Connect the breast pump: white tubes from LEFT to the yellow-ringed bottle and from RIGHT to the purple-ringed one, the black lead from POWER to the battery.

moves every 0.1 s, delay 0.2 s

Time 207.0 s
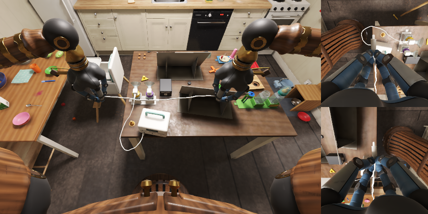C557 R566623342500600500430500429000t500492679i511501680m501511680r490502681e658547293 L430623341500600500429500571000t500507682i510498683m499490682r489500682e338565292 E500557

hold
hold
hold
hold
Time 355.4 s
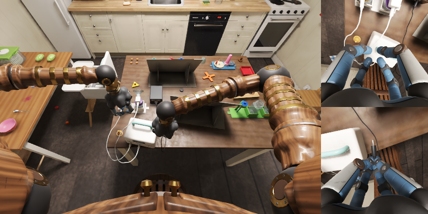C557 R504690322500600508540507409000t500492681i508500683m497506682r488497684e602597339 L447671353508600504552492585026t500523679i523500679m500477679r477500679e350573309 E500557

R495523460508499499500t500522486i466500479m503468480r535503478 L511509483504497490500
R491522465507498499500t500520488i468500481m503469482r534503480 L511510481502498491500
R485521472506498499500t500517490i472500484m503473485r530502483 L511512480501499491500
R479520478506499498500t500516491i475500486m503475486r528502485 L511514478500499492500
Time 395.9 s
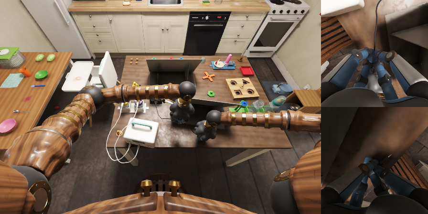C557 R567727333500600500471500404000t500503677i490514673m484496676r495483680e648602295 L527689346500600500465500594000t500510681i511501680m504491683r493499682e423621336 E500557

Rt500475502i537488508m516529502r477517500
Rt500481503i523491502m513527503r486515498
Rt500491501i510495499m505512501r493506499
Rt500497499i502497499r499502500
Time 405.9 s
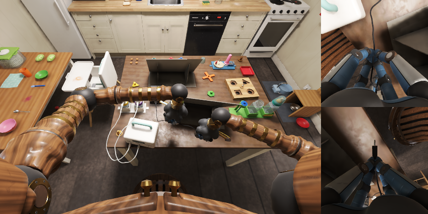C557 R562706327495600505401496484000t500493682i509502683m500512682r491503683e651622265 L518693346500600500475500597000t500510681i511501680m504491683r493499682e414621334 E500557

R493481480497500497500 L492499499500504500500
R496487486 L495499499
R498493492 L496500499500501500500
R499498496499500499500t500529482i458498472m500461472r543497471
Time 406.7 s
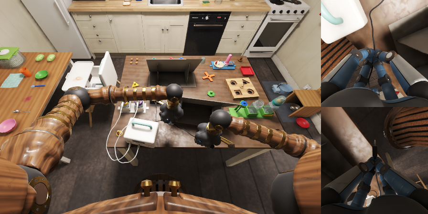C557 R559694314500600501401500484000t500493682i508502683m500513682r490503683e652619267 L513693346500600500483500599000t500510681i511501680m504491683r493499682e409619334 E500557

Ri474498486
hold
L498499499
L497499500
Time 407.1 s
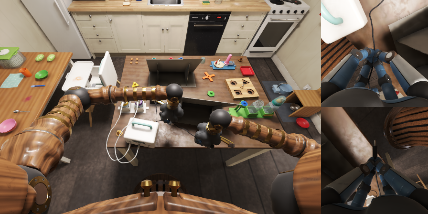C557 R558694314500600500401500484000t500493682i509502683m500513682r490503684e651619268 L513692346500600500483500599000t500510681i511501680m504491683r493499682e410619334 E500557

L496499501
hold
hold
L499500499
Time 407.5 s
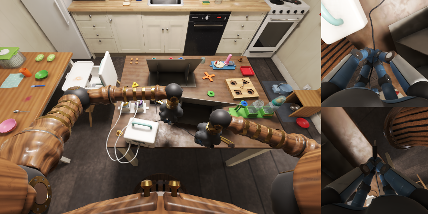C557 R558694314500600500401500484000t500493682i508502683m500513682r490503684e651619268 L512692346500600500483500599000t500510681i511501680m504491683r493499682e409619334 E500557

L498500500
L497499500
L496499500
L497499500
L498499500
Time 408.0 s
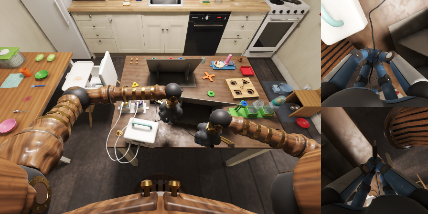C557 R558694314500600500401500484000t500493682i508502683m500513682r490503684e651619268 L512692347500600500483500599000t500510681i511501680m504491683r493499682e408619333 E500557

hold
hold
L498499500
L497499500
L497500500
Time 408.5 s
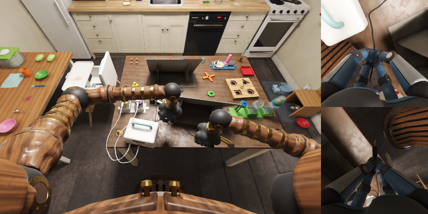C557 R558694314500600500401500484000t500493682i508502683m500513682r490503684e651619268 L511692347500600500483500599000t500510681i511501680m504491683r493499682e408619333 E500557

L497500500
hold
hold
hold
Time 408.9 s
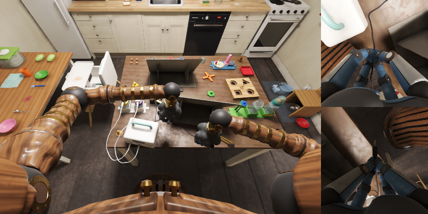C557 R558694314500600500401500484000t500493682i508502683m500513682r490503684e651619268 L510693348500600500483500599000t500510681i511501680m504491683r493499682e407619333 E500557

L498499500
L497499501
L496499500
L497499500
hold
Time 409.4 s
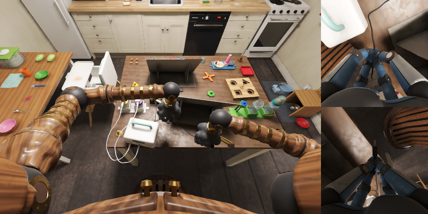C557 R558694314500600500401500484000t500493682i508502683m500513682r490503684e651619268 L510692348500600500483500599000t500510681i511501680m504491683r493499682e407619333 E500557

hold
hold
L497500500
L496500500
L496499500
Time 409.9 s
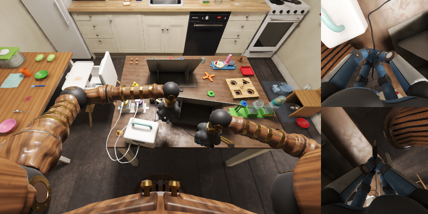C557 R558694314500600500401500484000t500493682i508502683m500513682r490503684e651619268 L509692348500600500483500599000t500510681i511501680m504491683r493499682e406618333 E500557

Rt500521488i470498483m500472482r532497482 L497499501
Rt500524487i466498480m500468479r535497479
Rt500526485i463498477m500465476r539497476
Rt500529482i459498473m500462472r543497472
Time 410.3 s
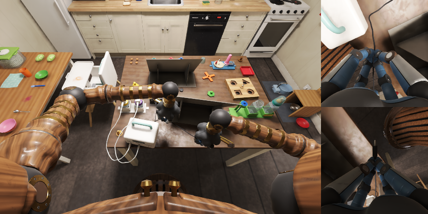C557 R558694314500600501401500484000t500494682i508502683m500513682r490503684e651619268 L509693349500600500483501599000t500509681i511501680m503491683r493499682e406618333 E500557

Rt500531480i456497469m500458469r546497468
Rt500532479i454497467m500457467r548497466
L497499500
L496499501
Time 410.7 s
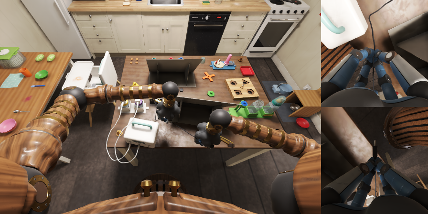C557 R558694314500600501401500484000t500494682i508502683m500513682r491503683e651619268 L509693349500600500483500599000t500509681i511501680m503491683r493499682e406618333 E500557

L496499501
hold
hold
hold
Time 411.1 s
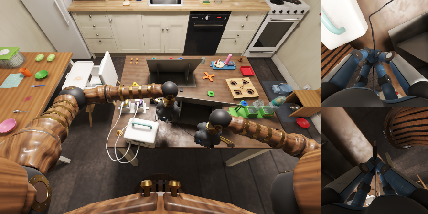C557 R558694314500600501401500484000t500494682i508502683m499513682r491503683e651620268 L508692349500600499483501599000t500509681i511501680m503491683r493498682e405618333 E500557

R499500497500498500500 L498501500
R498501496500495500500e499500502 L499504499
R495502496500492500500 L501507497
R492502496500490500500 L503510496500499500500
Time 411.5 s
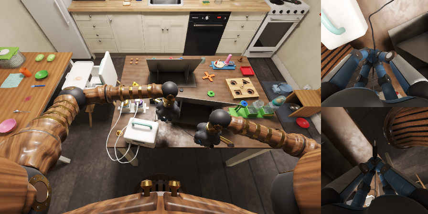C557 R558694314500600501402500482000t500494682i508502683m499513682r491503683e651619268 L508693349500600500483500599000t500509681i511501680m503491683r493498682e405618333 E500557

R490502496500487499500t500529482i458498471m500460471r544497470 L504513495
R489503496500485500500t500523487i467498480m500468479r535497479 L505515494501499500500
R488503495500484500500t500517490i475498486m500476485r527497485 L505516493501498500500
R488503495500484500500t500521488i471498483m500472482r531497482 L505516493
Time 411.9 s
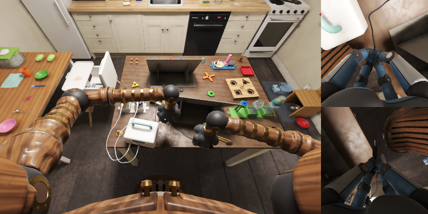C557 R555695313500600500406500465000t500494682i508502683m500513682r491503683e651618272 L510698348500600499482500598000t500509681i511501680m504491683r493499682e407620332 E500557

R488503495500484500500t500519490i473498485m500474484r529497484 L505515494500499500500
R487503495500484500500 L505515493500499500500e507511494
R487504495500485500500 L505516494501498500500
R488504495500485500500t500519490i474498486m500476485r527498485e493498516 L505516494
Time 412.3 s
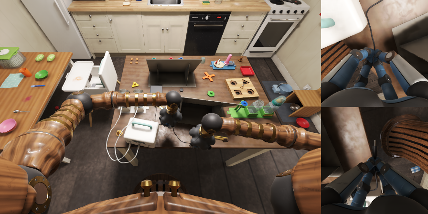C557 R550697311500600500418500443000t500493682i508502683m500513682r490502684e649616281 L513705346499600500479500598000t500509681i511501680m504491683r493499682e410624331 E500557

R490502496500486500500e494498514 L505514494500499499500
R491502497500488500500t500521488i470498483m500472482r531498482 L504511495500499499500
R493501497500492501500t500520490i472498485m501474484r530498484 L502507496
R495500497500495501500t500518490i475498486m501476485r527498485 L501504497
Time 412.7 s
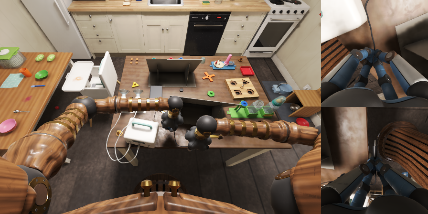C557 R545699309500600500433500426000t500493682i508502683m499513682r490502684e646615288 L515713343500600500477500597000t500509681i511501680m504491683r493499682e413629328 E500557

L500502498
hold
hold
Lt500470480i462499472m496543468r543501469
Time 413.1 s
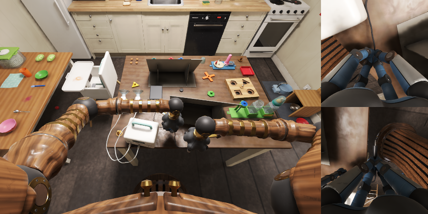C557 R544700309499600500438500422000t500493682i508502683m500513682r491503683e645614291 L516715343500600500477500597000t500509681i511501680m504491683r494499682e414630328 E500557

Lt500480486i473499481m496531478r530501480
Lt500504497i496499493m496504492r504501493
R499500499 Lt500515500i512499499m497483498r484501497
Lt500517499i515498500m497479499r479501499
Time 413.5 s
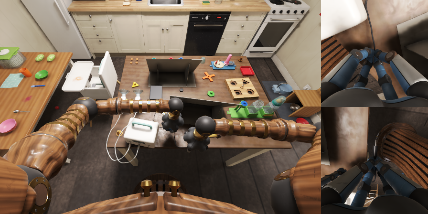C557 R544700309499600500438500422000t500493682i508502683m500513682r491503683e645614291 L516715343500600500477500597000t500510681i512501679m503490683r492499683e414630327 E500557

Lt500515499i515499501m498486499r485500499
Lt500505499i507500501m499495499
Lt500499500i501500501r498500499
hold
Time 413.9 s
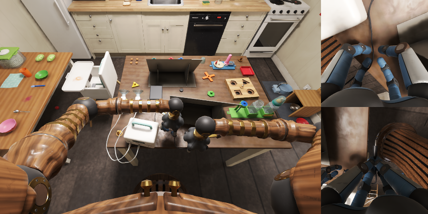C557 R544700309499600500438500422001t500493682i509502683m500513682r491503683e645614291 L516715343500600500477500597034t500528678i526500678m500474679r475500680e414630328 E500557

hold
R499499499500500499500
hold
hold
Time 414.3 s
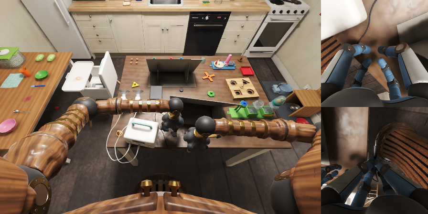C557 R544700309500600500438500422000t500493682i508502683m500513682r491503683e645614291 L516715343500600500477500597032t500526679i526500679m500474679r474500679e414630328 E500557

R497500498500499500500 L499495499t500497500i497500500m500503500r503500500
R496500497500498500500 L499489499t500497499i495500498m500504498r505500498
R493501496500496500500 L499481499t500490495i484500492m500515492r516500492
R490501495500494500500 L498474499500499500500t500498499i496500498m500503499r503500498
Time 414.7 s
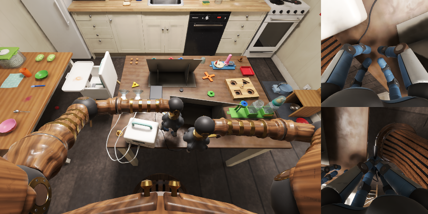C557 R543700308500600500439500421000t500493682i508502683m500513682r491503683e644614292 L516713343500600500477500597029t500524679i525500679m500476679r475500679e414630328 E500557

R486502493500493500500 L496468497500498500500t500493497i490500495m500510496r510500495
R483503491500491500500 L492464494500496500500t500489494i485500491m500515491r515500491
R478504488500488500500 L486463489500493500500t500504503i507500504m500494504r493500504
R474505485500486500500 L481464485500490500500
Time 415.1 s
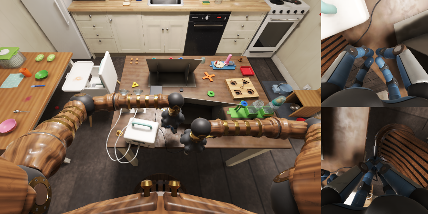C557 R539701306500600500446500416000t500493682i508502683m500513682r491503683e641615296 L515701342500600500475500597010t500516675i513500673m500486674r487500673e412626330 E500557

R471506483501484500500e474512522 L475468482500487500500
R470506483501483500500e470513522 L471472481499485499500
R469505482501483500500 L470478482499485497500r499500501
R469505484501483499500 L469486485500485495500
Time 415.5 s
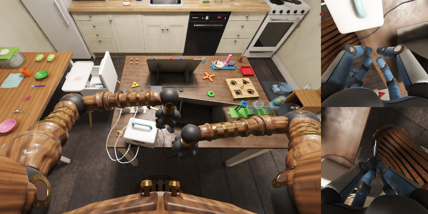C557 R527704300500600500467500406000t500493682i508502683m500513682r491503683e632619305 L506686336501600501459499591024t500522679i521500678m500479679r478500678e404624328 E500557

R469505485502484499500 L468494488501485493500
R469505485502484499500 L468499490500485492500
R470504485502484498500e458513518 L468501491500485491500e452499463
R470504485503484498500e457513516 L469502490500485490500e448485467
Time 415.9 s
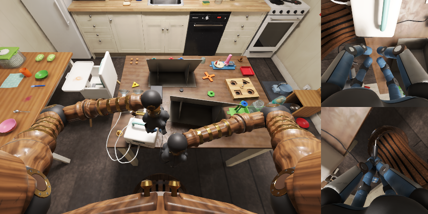C557 R514706293501600503492503400001t500493682i508502683m500513682r491503683e615625316 L494681330510599504439504579024t500522679i522500679m500478679r478500679e387628316 E500557

R471504486503484498500e456510515 L470501491499485490500e449482463
R471505487503484498500e456508513 L470502491498486489500e452480459
R472506489504485498500t500520489i473498485m500474484r529497484 L472504492498487489500e458487452
R472507491505485498500 L475506494498487490500e467498445
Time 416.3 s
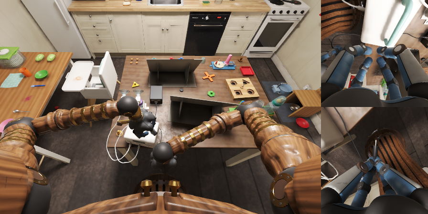C557 R502708288504600507517506402001t500493682i508502683m500513682r491503683e596630323 L481682327524597507424515563025t500522679i522500679m500478679r478500679e366625299 E500557

R473509495507485497500t500523487i469498482m500470481r533497481 L480508496498488490500e475504444
R474511499509486497500t500526486i465498479m500467478r537497478 L483511497498489489500e482504446
R475511501510486497500t500528483i461498475m500463474r540497474 L485513499498490489500e486503451
R476511503510487497500t500531481i458498471m500460471r544497470 L487514500498491490500e489501457
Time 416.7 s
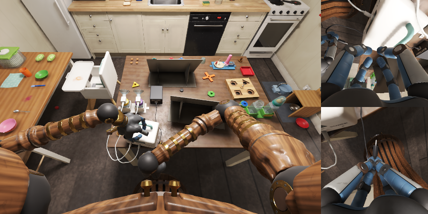C557 R489712286506598517540513409000t500493682i508502683m500513682r491503683e575633328 L471685325538592511417529547025t500522679i522500679m500478679r478500679e351622276 E500557

R478512506508489497500t500533479i455498468m500457468r547497467 L489515500498492492500e490494471
R482513508507491497500 L491516499498494493500e492493479
R487512509505494498500 L494515499499496495500e496498484
R491509509503496499500 L497513499500497497500
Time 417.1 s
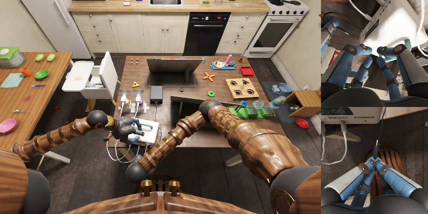C557 R479718289507595531557522421000t500493682i508503683m500513682r491503683e557634329 L466692325549586514416542535025t500522679i522500679m500478679r478500679e346623258 E500557

R496506508t500530481i459498472m501460471r544497470 L500509499
R499504505t500524486i467498480m501468479r535497479 L501505499
R500502502t500518491i476498487m500475486r527497486 L501502499
R500500500500500501500
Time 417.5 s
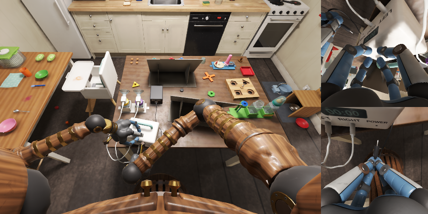C557 R475722293507593535561524425000t500493682i507502682m500513682r491503683e550633329 L464697325553584515417546531025t500522679i522500679m500478679r478500679e346623252 E500557

Rt500519490
R501499498
hold
hold
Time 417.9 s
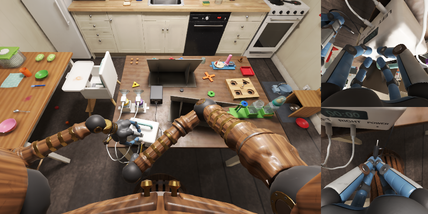C557 R474722293507593535561524424001t500492683i508502683m500513682r490502683e551633329 L464697325552584515417546531025t500522679i522500679m500478679r478500679e346623252 E500557

R502500499m500475485 L503500499
R503500499
hold
hold
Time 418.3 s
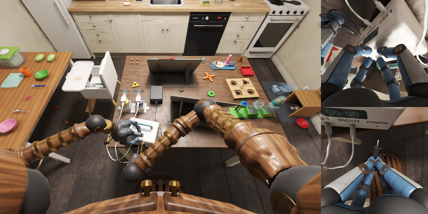C557 R475722293507593535561524424001t500492683i508502683m500513682r491502683e551633329 L465697325552584515417546532025t500522679i522500679m500478679r478500679e346623252 E500557

hold
L501501499
L502503499
L502505499
